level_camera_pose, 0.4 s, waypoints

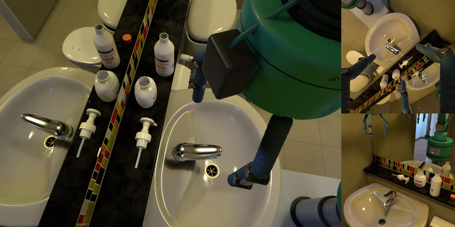R 95 283 113, -1 100 0, -20 0 -98, 128. Camera 689, 0 90 44, 100 0 0
R524571278499600500480500402128

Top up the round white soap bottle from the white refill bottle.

R523579291482598498447489416128
